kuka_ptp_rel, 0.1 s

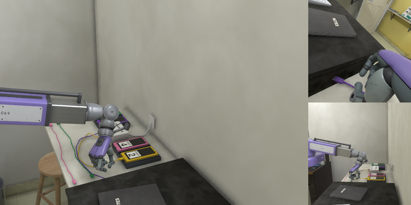R joints 4 78 114 -33 -100 146, 577 -163 43, 15 -21 -97, -82 -57 0, 2, tips 17 33 104, 18 63 105, 7 36 86, -9 31 79, -18 32 70. Torso joints 704. Base. Camera 263 -1152 781, 42 82 -39, 89 -45 3

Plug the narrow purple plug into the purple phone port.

PTP_REL {A1 0.78, A2 0.06, A3 7.5, A4 1.55, A5 -1.04, A6 -0.02}
GRIP(0.5)
SET_ring({ring_x -0.1, ring_y 0.5, ring_z -1.0})
